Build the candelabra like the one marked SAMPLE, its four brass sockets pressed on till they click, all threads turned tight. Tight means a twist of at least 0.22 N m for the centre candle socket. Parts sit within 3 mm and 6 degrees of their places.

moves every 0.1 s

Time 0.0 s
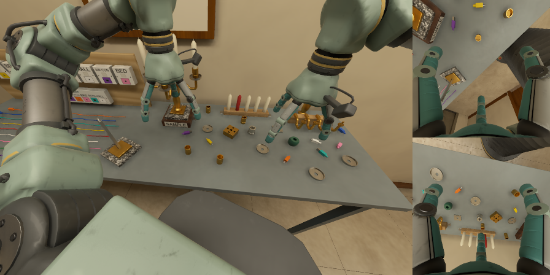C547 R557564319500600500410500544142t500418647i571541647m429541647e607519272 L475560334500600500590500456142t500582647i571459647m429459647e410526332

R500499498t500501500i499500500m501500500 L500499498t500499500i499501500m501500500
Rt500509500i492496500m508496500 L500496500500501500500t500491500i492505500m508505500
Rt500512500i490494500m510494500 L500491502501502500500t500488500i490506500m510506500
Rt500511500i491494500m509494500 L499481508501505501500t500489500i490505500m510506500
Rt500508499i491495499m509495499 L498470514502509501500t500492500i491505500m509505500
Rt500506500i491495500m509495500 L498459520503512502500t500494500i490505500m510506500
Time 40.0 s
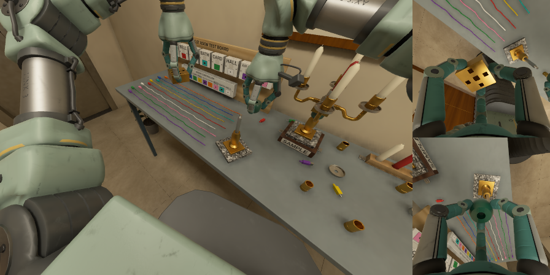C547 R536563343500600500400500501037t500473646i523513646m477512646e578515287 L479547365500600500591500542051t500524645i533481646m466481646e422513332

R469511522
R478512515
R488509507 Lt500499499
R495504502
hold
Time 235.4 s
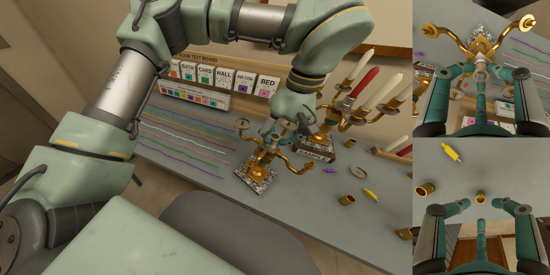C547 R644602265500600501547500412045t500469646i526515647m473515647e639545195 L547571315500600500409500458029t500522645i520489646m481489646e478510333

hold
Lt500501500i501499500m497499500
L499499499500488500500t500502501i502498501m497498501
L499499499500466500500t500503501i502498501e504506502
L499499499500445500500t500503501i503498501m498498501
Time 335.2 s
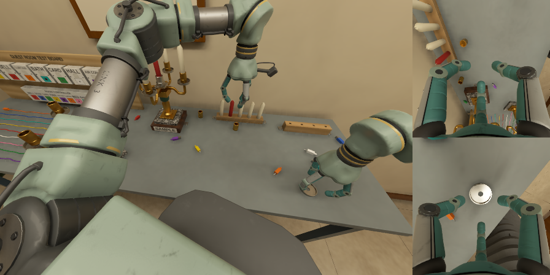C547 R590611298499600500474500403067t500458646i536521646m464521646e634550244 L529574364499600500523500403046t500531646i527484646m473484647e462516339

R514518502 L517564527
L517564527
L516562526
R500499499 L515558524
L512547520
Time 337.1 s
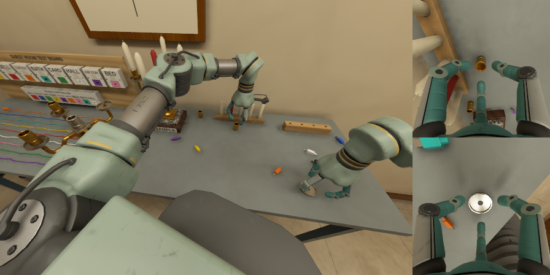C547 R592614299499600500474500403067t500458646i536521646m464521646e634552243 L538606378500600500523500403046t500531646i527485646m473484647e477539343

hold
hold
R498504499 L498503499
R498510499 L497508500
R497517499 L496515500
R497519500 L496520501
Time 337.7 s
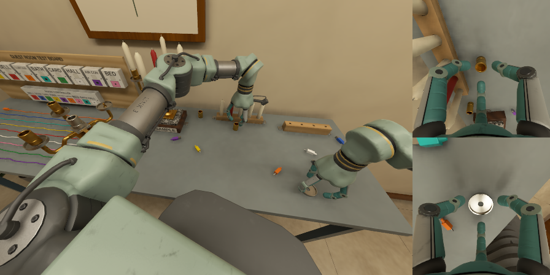C547 R592617299499600500474500403067t500458646i536521646m464521646e634554243 L538608378500600500523500403046t500531646i527484646m473484647e476541343

R498516500 L497522500
R498512500 L497520500
L498515499
L498509499
hold
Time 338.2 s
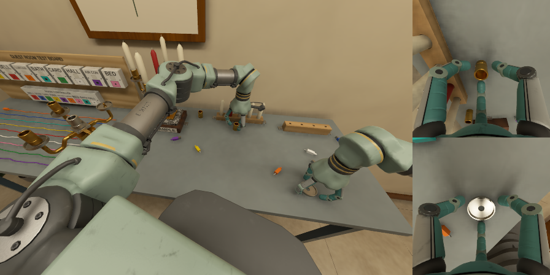C547 R592621299500600500474500403067t500458646i537521646m465521646e634556244 L537616379500600500523500403046t500531646i527484646m473484647e476545344

Ri500500501 L499502499
Rm499500501
Rm498500501
hold
Ri499499501
Rt500505500i496498500m504497500 Lt500496500i496502500m504503500
hold
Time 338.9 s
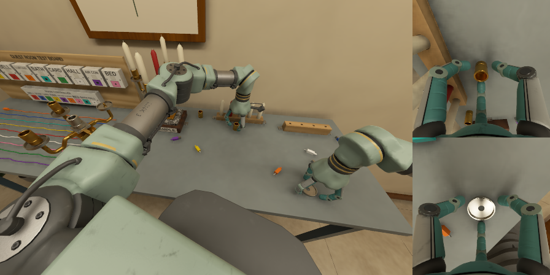C547 R592621299500600500474500403067t500459646i536521646m465521646e634556244 L537617379500600500523500403045t500530646i526485646m474485647e476546344

Rt500505500i496498500 Li496502500m504503500
Rt500505500i496498500m504498500 Lt500496500i496502500m504502500
Rt500505500m504498500 Lt500496500i496502500m504502500
Rt500505500m504498500 Li496502500m504502500
Rt500505500i496498500 Lt500496500i496503500m504502500
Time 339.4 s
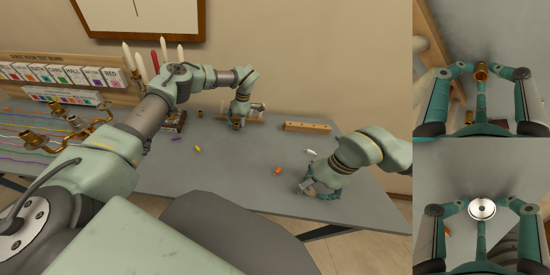C547 R592621300500600500474500403057t500467647i534520646m468519646e634556244 L537617379500600500523500403031t500524646i520488646m480488647e477546344

Rt500505500m504498500 Lt500496500i496503500m504502500
Rt500505500m504498500 Li496503500m504503500
Rt500505500i501500500m504497500 Lt500496500i496502500m505503500
Rt500501500i500500501m500499500 Lt500498501i499500500m500500499
Rt500503499i495497500m504497499 Lt500498499i496502498m505502498
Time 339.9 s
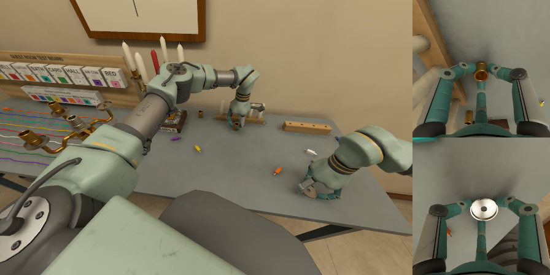C547 R592621300500600501474500403051t500472647i533519646m470518646e634556244 L537617379500600500523500403024t500520647i517490647m483490648e477546344

Rt500506497i491494498m508494497 Lt500495497i491505495m509505495
Rt500509497i488493497m511493497 Lt500492496i488507494m513507494
Ri489494497 L499497499m512507494
R499500499 L499494499i490506495
R499498499i490494498 L497486498m511506495
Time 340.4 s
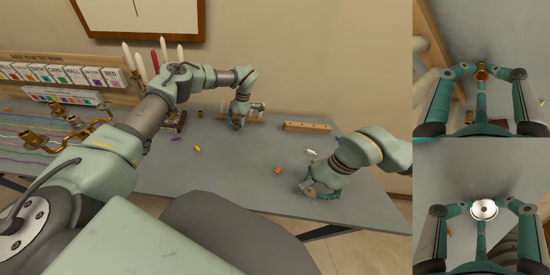C547 R592621299500600500474500403048t500473646i531518646m472517646e634556244 L537616379500600500523500403021t500519646i516491646m484491646e476546344

R499494499m510495497 L495476497500499500500
R497488499 L490463495500498500500
R492481500 L483450492500497500500
R483474502 L477440489500496500500
R471468504 L473435487500496500500
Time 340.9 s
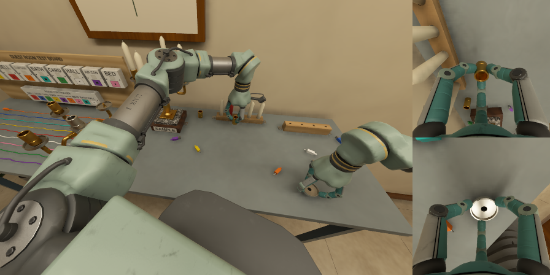C547 R590617300499600500474500403048t500473646i532518646m472517646e633554244 L533602377500600500526500403021t500519646i516491646m484491646e470536344

R462466506i488494497 L471433486500495500500
R456466508 L471433486500495500500
R459471507 L471432486500495500500
R467477505 L471432486500495500500
R478484503 L470432485500494500500
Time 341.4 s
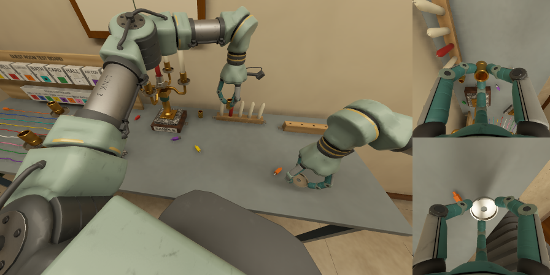C547 R575605302500600500474500403048t500473646i531518646m472517646e628548256 L523576372500600501532501405021t500519646i516491646m484491646e459519341

L469434484499494500500e478466486
L466437482499495500500e475469485
L461441480499495500500
L456445478500495501500
L452448477500495501500
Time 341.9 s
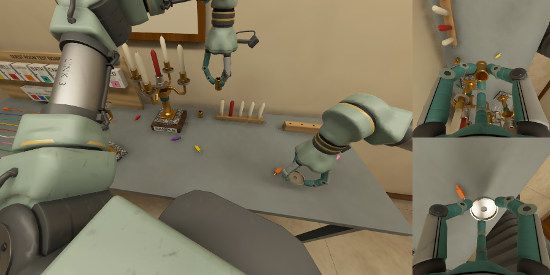C547 R572603303500600500474500403048t500473646i531518646m472517646e626547258 L509552366500600500539500408021t500519646i516491646m484491646e446506334

L449450476500495501500
L449451475500495500500
L449452475500494500500
Rt500507498i488495497 L449452475500494500500
L450453475499495500500
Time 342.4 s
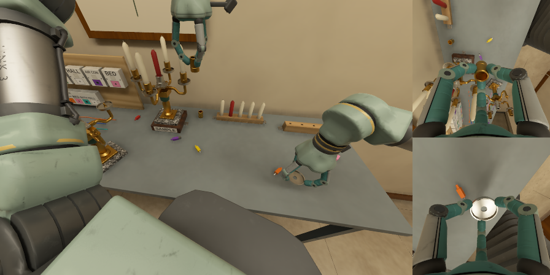C547 R573603303500600500474500403048t500473646i531518646m472517646e627547258 L489533357500600501546501411021t500519646i516491646m484491646e430495324

L451454476499495500500
L458460479500496501500
L468468484500497501500
L479479489500498501500
L489488493
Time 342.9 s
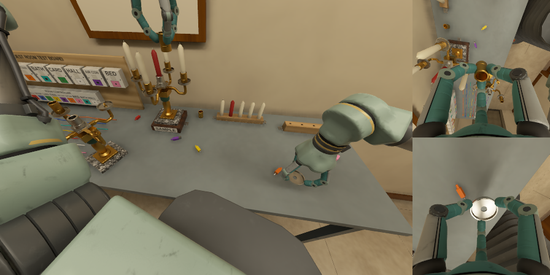C547 R573603303500600500474500403048t500473646i531519646m472517646e627547258 L473518350500600500550500414021t500519646i516491646m484491646e420488313

hold
hold
hold
hold
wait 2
R501499498 L502499498
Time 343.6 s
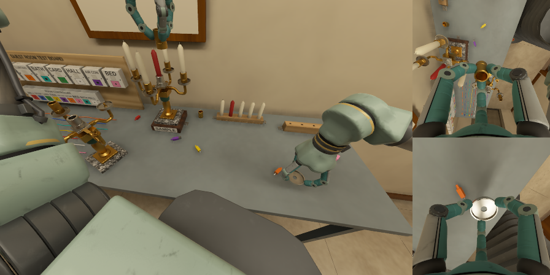C547 R573603303500600500474500403048t500473646i531519646m472517646e627547258 L472517349500600500551500414021t500519646i516491646m484491646e420487312

hold
hold
hold
hold
B500501501
B500504507
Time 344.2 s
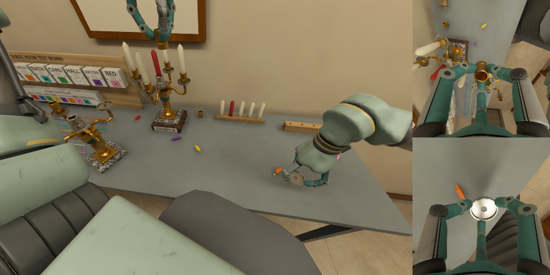C547 R573603303500600500474500403048t500473646i531519646m472517646e627547258 L472517349499600500551500414021t500519646i516491646m484491646e420487312

B500511519
B500519533
Rm511496497 B499527545
B499534556
B498539566
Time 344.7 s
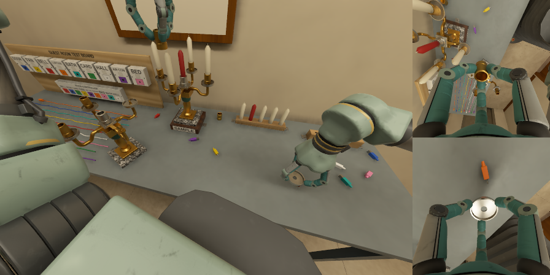C547 R572604303499600500474500403048t500473646i531519646m472517646e625547259 L472517349499600500551500414021t500519646i516491646m484491646e418488312

B498542572
B497544576
B497545577
B497544576
B498542572
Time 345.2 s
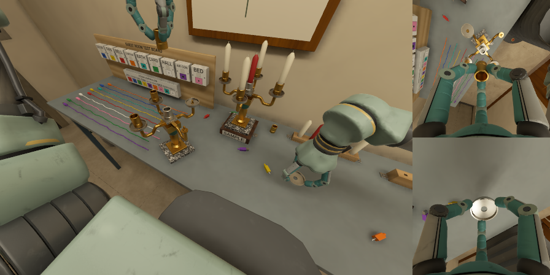C547 R573603303500600500474500403048t500473646i531519646m472518646e627547257 L472517348500600500551500414021t500519646i516491646m484491646e420487311

B499538566
B499533557
B499527545
B499520533
B500511519
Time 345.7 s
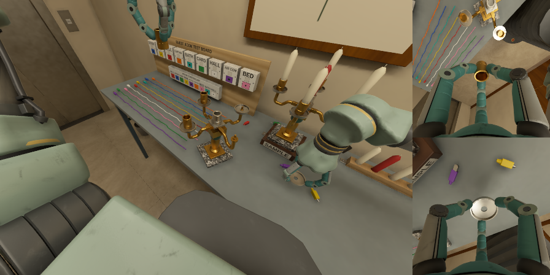C547 R574603302500600500474500403048t500473646i531519646m472518646e628547257 L473517348500600500551500414021t500519646i516491646m484491646e421487311

hold
hold
hold
hold
hold
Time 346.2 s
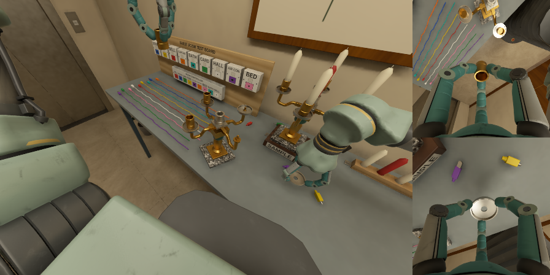C547 R573604303499600500474500403048t500473646i531519646m472518646e626547258 L472517349499600500551501414021t500519646i516491646m484491646e419487312

L496499499
Lt500492496i491505496m510506495
hold
hold
R497493499
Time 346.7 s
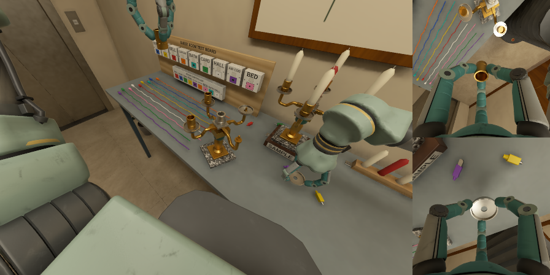C547 R573603303500600500474500403048t500473646i531519646m472518646e627547258 L472517349500600500551500414021t500519646i516491646m484491646e420487312

R491485501
R481471503
R473459505
R466449506
R462443506
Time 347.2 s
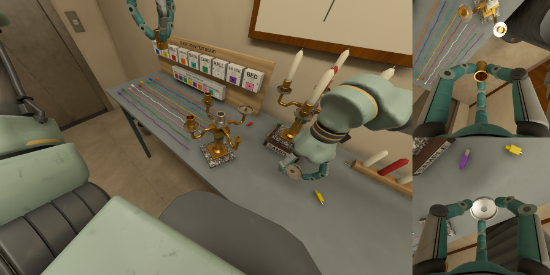C547 R566593305500600500474500403048t500473646i531519646m472518646e622540263 L472517349499600500551500414021t500519646i516491646m484491646e420487312

R460441507
R459440507
R459441507
R457444507
R452454508
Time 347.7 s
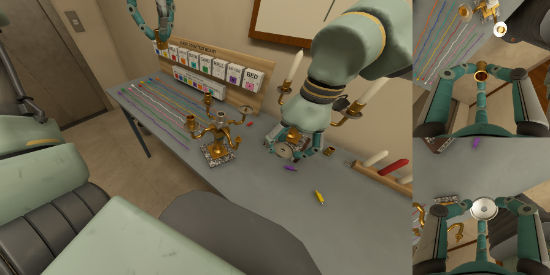C547 R550570308500600500474500403048t500473646i531519646m472518646e609524273 L472517349499600500551500414021t500519646i516491646m484491646e420487312

R446465509t500506498i487495496m510495497
R440479511
R436489512
R438499512
R445505510e452506526
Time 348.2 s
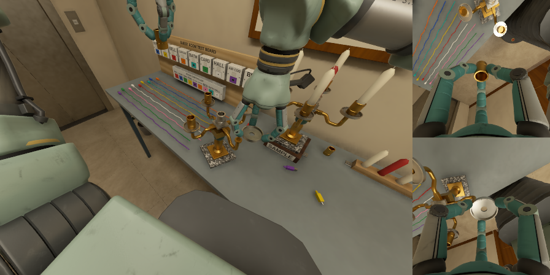C547 R527561313500600500474500403048t500473646i531519646m471517646e589516283 L472517349500600500551500414021t500519646i516491646m484491646e420487312

R460510507
R475511504
R488508501
hold
hold
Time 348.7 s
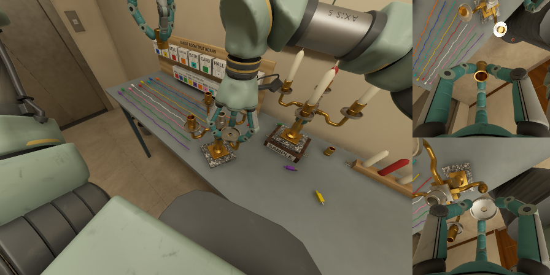C547 R516565315500600500474500403048t500473646i531519646m471517646e579519289 L473517349500600500551500414021t500519646i516491646m484491646e421487311

hold
hold
R503499499
R507500501
R514501503499500500500i488493496 Li490506495m511505495
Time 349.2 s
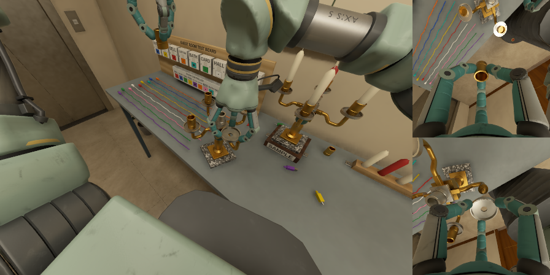C547 R517565316500600500474500403048t500473646i531519646m471517646e580519289 L473517349500600500551500414021t500519646i516491646m484491646e421487311

R518502504
R520503504
R517505504499500500500
R512506502
R507507501
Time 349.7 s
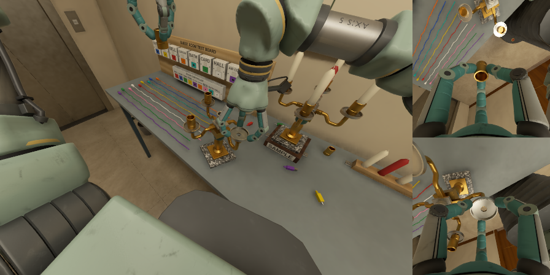C547 R523567318500600499474498403048t500473646i531518646m471517646e584520287 L473517349500600500551500414021t500519646i516491646m484491646e420487311

R503508499
R502508499
R501509498
R501508498
R501507498
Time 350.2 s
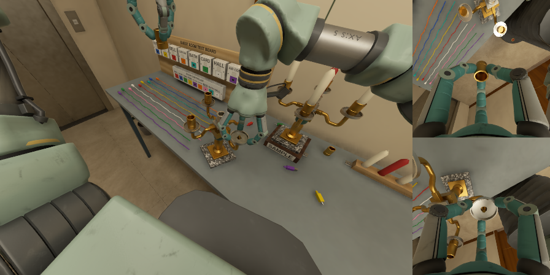C547 R523571318500600498474498403048t500473646i531518646m471517646e585523288 L473517349500600500551500414021t500519646i516491646m484491646e420487311

hold
R500502499
hold
hold
Rt500506498i488495497m511496497
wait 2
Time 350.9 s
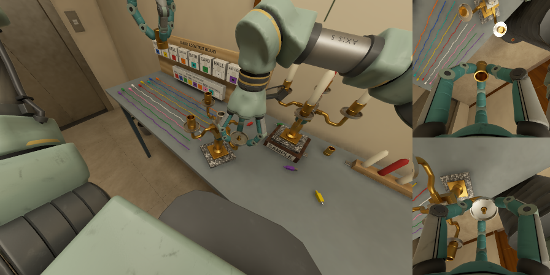C547 R523572318500600499474499403048t500473646i531519646m472518646e585524288 L473517349500600500551500414021t500519646i516491646m484490646e420487312

Rt500503499i494497499m505498499 L506503499
Rt500499500i500499500m500499500 L513508499
R501499498t500498500i501500500m499501500 L526518499
R501497498t500497500i502501500m498501500 L538526499
R503491497t500496500i503502500m497502500 L548534500
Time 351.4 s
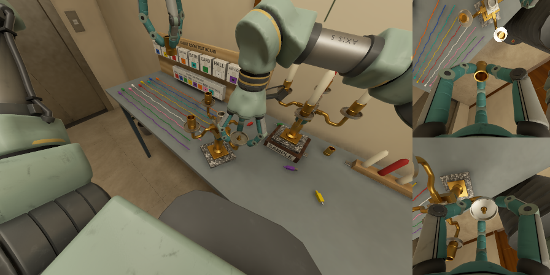C547 R523572318500600498474498403052t500471646i533519646m470518646e586524288 L479522349499600500551500414021t500519646i516491646m484490646e423490316

R506483495500499500500t500499500i499499500m501499500 L553538500
R514477490500496500500t500504499i494496499m506496499 L556540499
R524476484500492500500t500508498i489494498m511493497 L556540499
R538482478501489500500t500499500i496498500m503498500 L557541499
R550489474501486500500t500497501i501501501m499500501 L557541499m510507495
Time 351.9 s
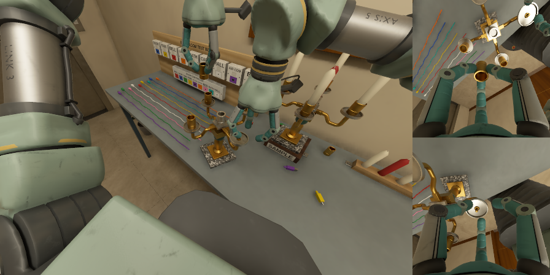C547 R530565314500600499480499402040t500474645i526515645m476514645e591519283 L500538350499600500551501414021t500519646i516491646m484490646e437497327

R560498473501485500500i501500502 L558541500
R565503474500483500500t500498501e556507461 L557541500
R568509477500483500500i498499500 L554539500
R569512479500483500500 L550537500
R569515482500484500500 L540529500
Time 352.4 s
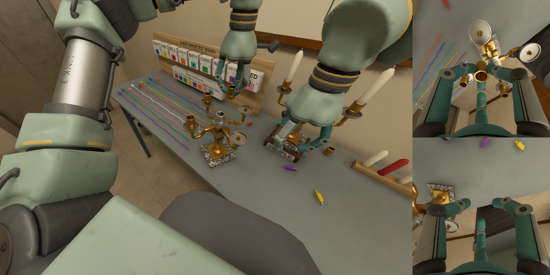C547 R554567305499600500503500400046t500469647i527516647m473516646e612521268 L522555350499600500551500414021t500519646i516491646m484491646e454505334

R569517484500484500500 L529521499
R569519487500484499500 L516511499
R568521489501484499500
R568522492501484499500 L502501499
R568524494500483500500
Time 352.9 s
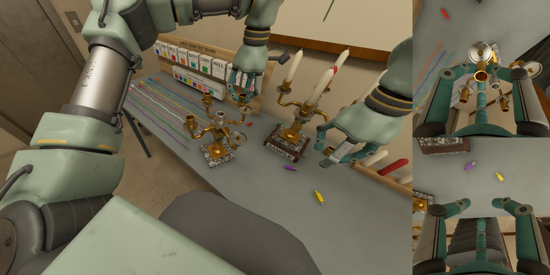C547 R582575301499600500524500403046t500469647i527516647m473516646e628526248 L529560351499600500551500414021t500519646i516491646m484491646e461509336

R567525498500483500500
R566526502500482500500
R564527507501481500500
R561528512502480500500
R557530519502479500500
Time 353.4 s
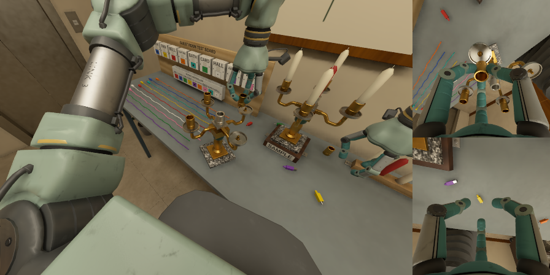C547 R608585302498600501547501412046t500469647i527516647m473516646e634532236 L530561351499600500551500414021t500519646i516491646m484491646e461509336

R553530526502478500500
R548531535503477501500
R542530542504477501500
R534529548505477502500
R527526552505477502500
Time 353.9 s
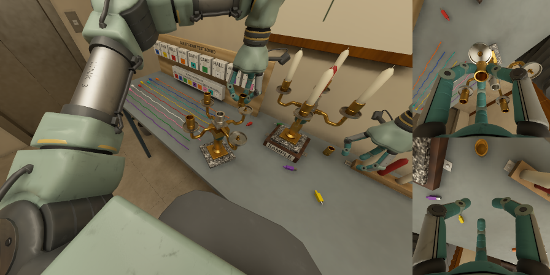C547 R627598316495600503571506430046t500469647i527516647m473516646e633538243 L529561351499600500551501414021t500519646i516491646m484491646e461509336

R519523555506478502500
R513520554507480502500 Lm511505495
R507515545506484502500
R503510533505488501500
R500504519
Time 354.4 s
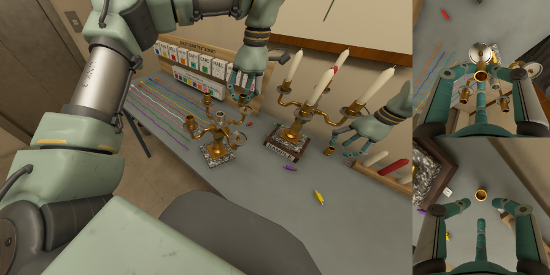C547 R633606336490599508586513451046t500469647i527516647m473516646e624544261 L529561350499600500551500414021t500519646i516491646m484491646e461509336

R499501509502496500500
hold
hold
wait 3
R498498498
R497498498 L497499499
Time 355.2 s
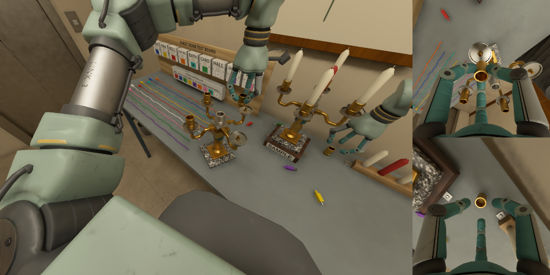C547 R633607338490599510588514454046t500469647i527516647m473516646e622545264 L529561350499600500551500414021t500519646i516491646m484491646e461509336

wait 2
R498498499
hold
L499498500
hold
R498499499500499500500
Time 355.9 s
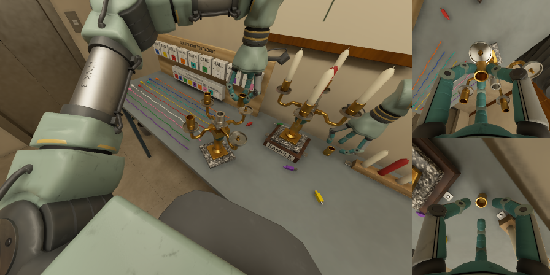C547 R633607338490599510588514454046t500469647i527516647m473516646e622545264 L529561351499600500551500414021t500519646i516491646m484491646e460509336

R498501499500496499500
R497506500501493499500
R497513501501490499500
R496519501501489499500 L498499499500500499500
R497523500501491499500 Lt500493497i489505495m510507495
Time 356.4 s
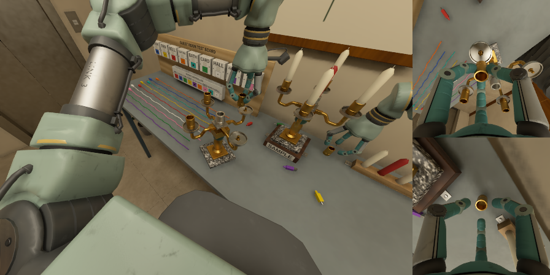C547 R633610339490599509592513463046t500469647i527516647m473516646e622547264 L529561351499600500551500414021t500519646i516491646m484491646e460509336

R497521500501494499500
R498516499
R498509499
hold
hold
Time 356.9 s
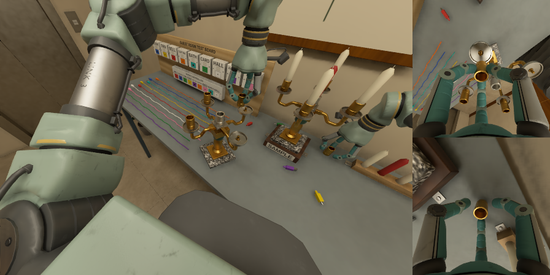C547 R632617339490599509594513468046t500469647i527516647m473516646e622551265 L529561351500600500551500414021t500519646i516491646m483491647e460509336

hold
hold
Rt500506500i496497500m504498500 L499498499
Li490506495m511505495
Rt500506500i496498500m504498500
Rt500506500i496498500m504497500
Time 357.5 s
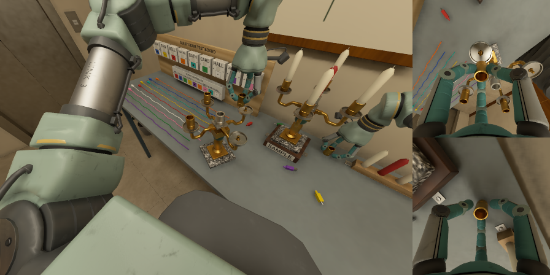C547 R632617339490599510594513468036t500475647i523513647m477514646e622551265 L529561351500600500551500414021t500519646i516491646m484491647e460509336

Rt500506500i496498500m504497500
Rt500506500i496498500m504497500
Rt500506500i496498500m504498500
Rt500501500i496498500m504498500
Ri496497500m504498500
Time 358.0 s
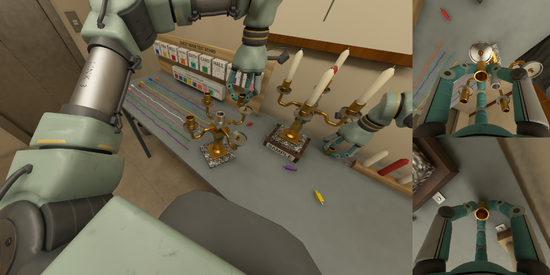C547 R632617339490599510594513468025t500482647i518511647m481511647e622551265 L529560351500600500551500414021t500519646i516491646m484491647e460509336

Rt500504499i497498499m503498499
Rt500511496i490494495m510494495
Rt500516492i483491490m517491490
R499497498t500516492i481490489m519489489
R499494498
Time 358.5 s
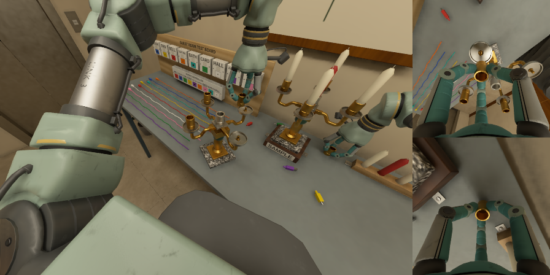C547 R632617339490599509594513468020t500485646i517509646m483510646e622551265 L529560351500600500551500414021t500519646i516491646m484491647e460509336

R499488495500501500500m519489489
R498481490499504499500
R496475480498509499500
R495471468496514498500
R493471458495519498500
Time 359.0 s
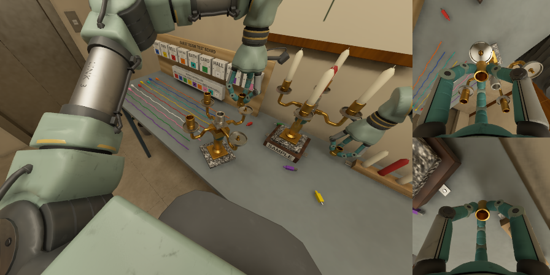C547 R632609333492599508590511458020t500485646i517509646m483510646e625546259 L529560351500600500551500414021t500519646i516491646m484491647e460509336

R490470452495522498500
R487470452495524498500
R484470454496524498500
R483473461496522498500i481491489m519490489
R485478470497517499500
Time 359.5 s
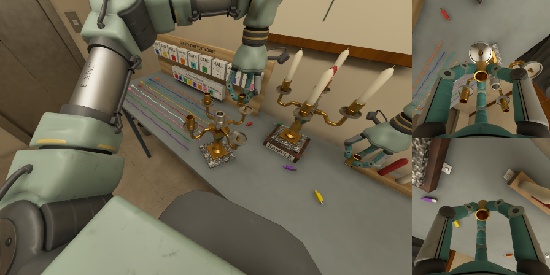C547 R627599316497600504573505432020t500485646i517509646m483510646e633539244 L529560351500600500551500414021t500519646i516491646m484491647e460509336

R489484481498511500500
R494491490499506500500
R496495495
Ri481492490
hold
